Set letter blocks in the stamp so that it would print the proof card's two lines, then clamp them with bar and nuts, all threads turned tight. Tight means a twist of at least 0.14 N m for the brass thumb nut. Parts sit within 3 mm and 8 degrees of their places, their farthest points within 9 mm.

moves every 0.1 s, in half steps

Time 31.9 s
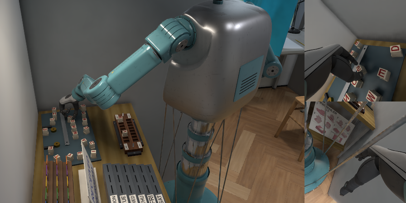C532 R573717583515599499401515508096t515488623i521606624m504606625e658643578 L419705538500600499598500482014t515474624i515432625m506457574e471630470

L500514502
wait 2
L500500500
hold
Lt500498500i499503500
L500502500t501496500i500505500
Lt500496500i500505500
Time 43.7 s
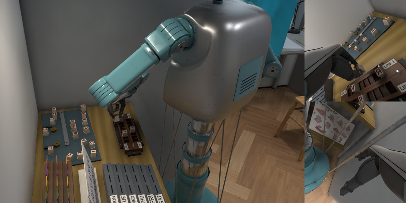C532 R573717583515599499401515508096t515488623i521606624m504606625e658643578 L476694530503600491593500537006t515468624i515439625m507455562e470632478

L540502542500508498500e474482581
L550510556500510498500e488492595
L550512558500512500500e502502591
L536512540e509508558
L519508519500504498500
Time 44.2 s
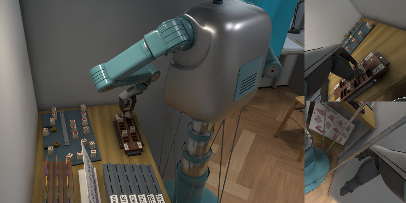C532 R573717583515599499401515508096t515488623i521606624m504606625e658643578 L487696542502600491596500529006t515468624i515439625m507455562e468631499

L507504507
hold
hold
L500512500498502502500
L500524500
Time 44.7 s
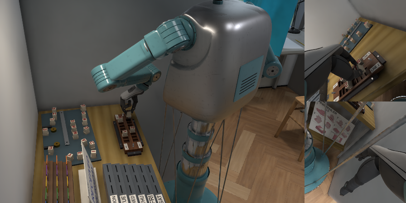C532 R573717583515599499401515508096t515488623i521606624m504606625e658643578 L488698543503600491596500527006t515468624i515439625m507455562e468631500

L500528500500502502500
L500524500
L502520500
L500518500
L500514500
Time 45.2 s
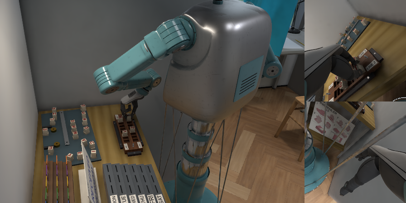C532 R573717583515599499401515508096t515488623i521606624m504606625e658643578 L488704543502600490596501527006t515468624i515439625m507455562e470634501

L500510500
L500506500
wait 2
Lt501489497i502511497
L500502500t500496499i500504499
Lt500501500i500499500
L502502500t500501500i500499500
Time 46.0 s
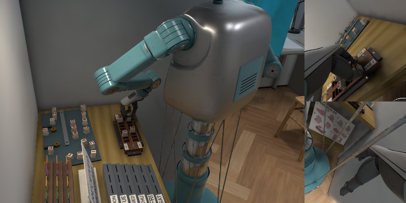C532 R573717583515599499401515508096t515488623i521606624m504606625e658643578 L488705543502600490596501527007t515469624i515438625m507455562e471634501

L502500500t500502500i500498500
L502498500t500502500i500498500
L502494500t500504500i500497500
L502488500
L498474500i500498500m500501505
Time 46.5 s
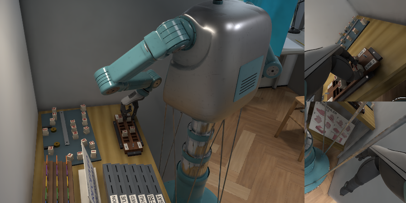C532 R573717583515599499401515508096t515488623i521606624m504606625e658643578 L489704543502600490596501527013t515473624i515434625m507455562e471634501

L494466497m500502507e486482498
L488472486500498500500i500499500m500502508
L480484471500496500500m500500502
L466492446502492500500t500501500m500500502
L453498424504488501500m500500502
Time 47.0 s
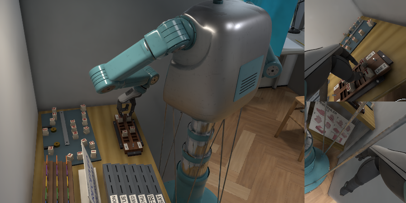C532 R573717583515599499401515508096t515488623i521606624m504606625e658642578 L484698537502600491596501530014t515474624i515432626m507457569e466629494

L443500408506486501500m500500502e474456405
L440500402506486501500m500500502e480448402
L438500402504486503500m500500502e488444403
L438500402504486503500e496440406
L438500402504486503500m500499502
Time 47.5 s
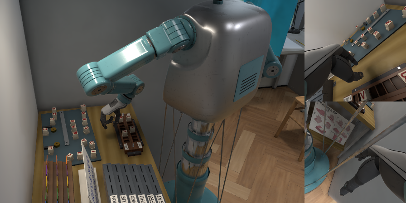C532 R573717583515599499401515508096t515488623i521606624m504606625e658643578 L468698512502600496591500542014t515474624i515432626m507458573e462616468

L440502404504486503500
L444506413504488503500
L455510424504490503500
L469512449502492500500
L484510473502496500500
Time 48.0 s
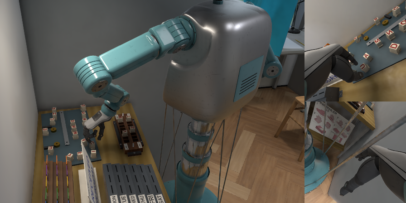C532 R573717583515599499401515508096t515488623i521606624m504606625e658643578 L455700491500600500586500551015t515474624i515432626m507457574e465604452

hold
L498502498
hold
hold
L497506510
L491512517
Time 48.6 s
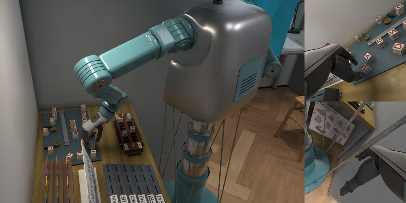C532 R573717583515599499401515508096t515488623i521606624m504606625e658643578 L454701490500600500586500551015t515474624i515432626m507457574e465604452

L491518517500502500500
L494522511
L497520506
L500514502
hold
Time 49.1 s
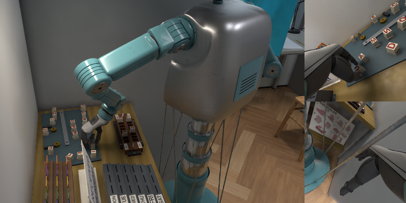C532 R573717583515599499401515508096t515488623i521606624m504606625e658643578 L453706493500600500586500550015t515474624i515432626m507457574e465608455

L500502500
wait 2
Lt500498500i500503500
L500502500t500496500i500505500
Li500505500
Lt500496500i500506500
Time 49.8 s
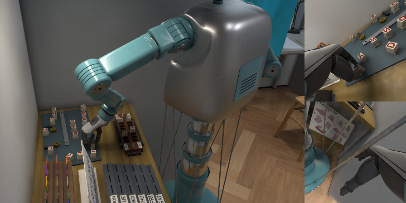C532 R573717583515599499401515508096t515488623i521606624m504606625e658643578 L453707493500600500586500550010t515471624i515436626m507457574e465608455

Lt500497500
L500498500t500497500
L500492500t500499500i500503499
L500482500t501493498i502509497m500500499
L500464500t501488496i502514495m500500497
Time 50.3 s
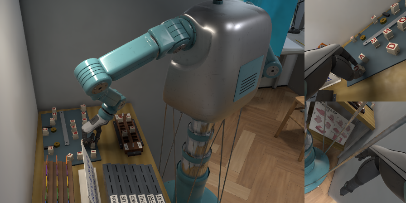C532 R573717583515599499401515508096t515488623i521606624m504606625e658643578 L453705493500600500586500550006t515470624i516440625m507456574e465607454

L500450500t502485495i503515494
L502450502500504500500i502515495m500500497
L507460507500510500500m500500497
L521478521500528500500m500500497
L537492538500550500500t501486496m500500497e498498502
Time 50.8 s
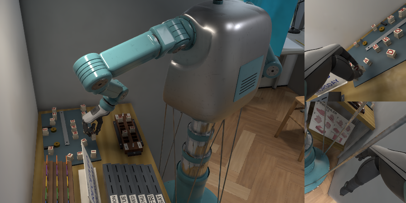C532 R573717583515599499401515508096t515488623i521606624m504606625e658643578 L455694495500600500591500542005t515468624i516441625m507456569e466601450

L553498552500570500500
L559500562500580500500m500500497
L563502562500584500500
L563500562500584500500
L563500564500584498500m500500497
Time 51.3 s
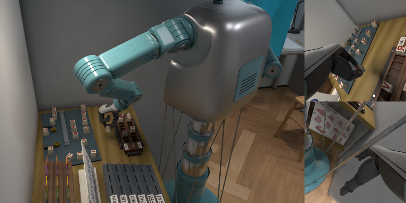C532 R573717583515599499401515508096t515488623i521606624m504606625e658643578 L470694510499600500596500472005t515469624i516441625m507456566e466603451

L565500564500586498500
L563500564500586498500e492502515
L561502562500584498500m499499499e489504523
L556508559502578498500e486506526
L549514552502568498500
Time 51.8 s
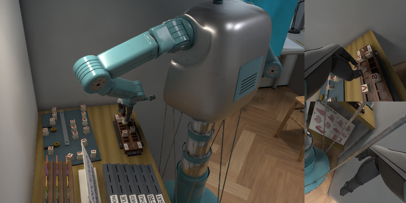C532 R573717583515599499401515508096t515488623i521606624m504606625e658643578 L487695527500600500549500413005t515469624i516441625m506455563e463605456

L533512535500546500500
L517510519500526500500
L507506507
hold
hold
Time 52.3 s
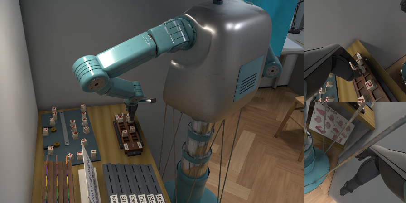C532 R573717583515599499401515508096t515488623i521606624m504606625e658643578 L492697532500600500527500404005t515469624i516441625m506455563e462607460

hold
L500510500500500502500
L500520502501498504500
L500524502501498504500
L500524500
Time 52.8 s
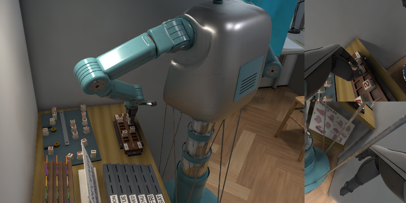C532 R573717583515599499401515508096t515488623i521606624m504606625e658643578 L492701532498600500528501404005t515469624i516441625m506455563e462610462

L500520500
L500518500
L500514500
L500510500
L500506500
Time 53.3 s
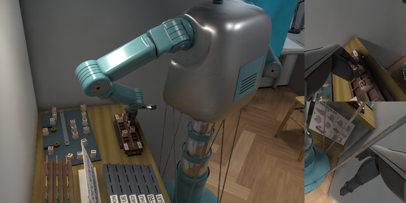C532 R573717583515599499401515508096t515488623i521606624m504606625e658643578 L492705533498600501528501404005t515469624i516441625m506455563e463613463

hold
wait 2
Lt501492498i501507498
L500502500t499500500i500501500
Lt500501500i500499500
Lt500502500i500499500
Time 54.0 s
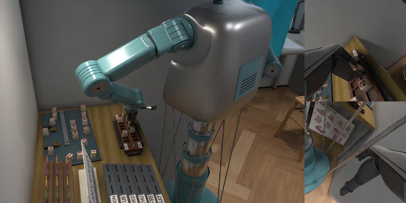C532 R573717583515599499401515508096t515488623i521606624m504606625e658643578 L492705533498600501528501404008t515471624i516439626m506455563e463613463

Lt501502500i500498500
L500498500t500502500i499497500
L500492500t500505500i499493500m500502503
L500482500t500503500m500503505
L498472500i500496500m500501507
L491466503m500500504
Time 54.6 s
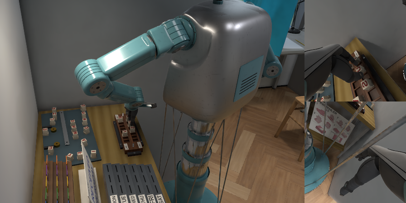C532 R573717583515599499401515508096t515488623i521606624m504606625e658643578 L492702533498600500528501404014t515475624i515432626m506458567e463611462

L469474507500498502500m500500503
L441488513m500500502e490472502
L408498520497496504500m500500502
L387500527497494504500m500500502
L376500528497494504500m500500502
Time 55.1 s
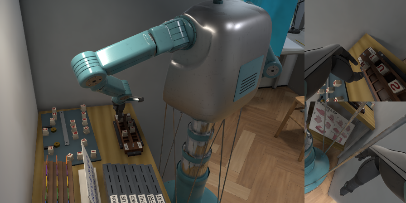C532 R573717583515599499401515508096t515488623i521606624m504606625e658642578 L473698537495600499531501405015t515475624i515432626m506458571e460604462

L374500528497494504500m500500502
L374500530499494504500
L376500528499494504500m500499502e479484543
L385504525497494506500
L397510523497494506500
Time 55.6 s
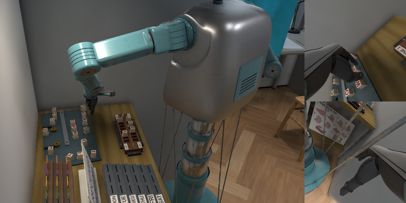C532 R573717583515599499401515508096t515488623i521606624m504606625e658643578 L440699544492600497536500407015t515475624i515432626m506457573e455600471

L431512516
L462510508500498502500
L485506504
hold
L500500500
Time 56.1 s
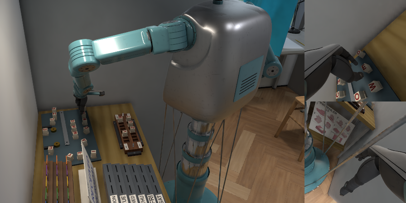C532 R573717583515599499401515508096t515488623i521606624m504606625e658643578 L430701546491600496538500407015t515475624i515432626m506457574e454600477

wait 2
L500494500
L500488498
L500486498
L500486500
hold
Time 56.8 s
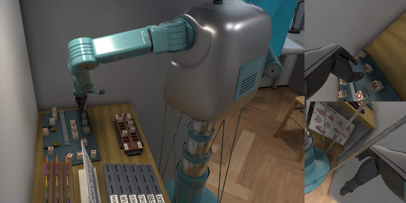C532 R573717583515599499401515508096t515488623i521606624m504606625e658643578 L430698546491599496538500407015t515475624i515432626m506457574e454598476

hold
L500500500
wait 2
L502500502
L503500507
L506502511502500500500e502510500
L508504515e507522493
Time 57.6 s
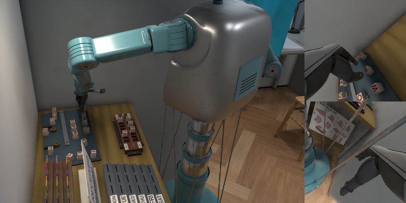C532 R573717583515599499401515508096t515488623i521606624m504606625e658643578 L431698548491600497538501407015t515475624i515432626m506457574e454599477

L509504518502502500500e509528491
L507502517e510530489
L507502517502500502500e512532488
L506500513502500500500e515534484
L503500507502500500500e520536477
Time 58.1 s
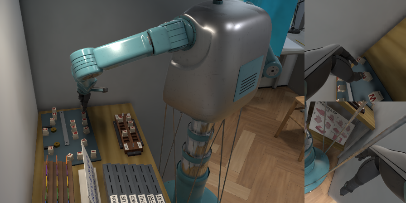C532 R573717583515599499401515508096t515488623i521606624m504606625e658643578 L433698552490600498537502407015t515475624i515432626m506457574e457607474

L498500498e520534477
L495500491e520530477
L492498487498498500500e520526477
L491498482e517522478
L491498482498500500500e515518480
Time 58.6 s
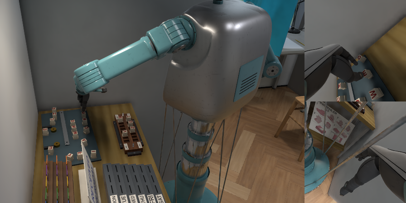C532 R573717583515599499401515508096t515488623i521606624m504606625e658643578 L432698550491600497538501407015t515475624i515432626m506457574e462614468

L490498484498500500500e512514486
L492498487e512510488
L495498491e507506491
Le503502494
L500500498
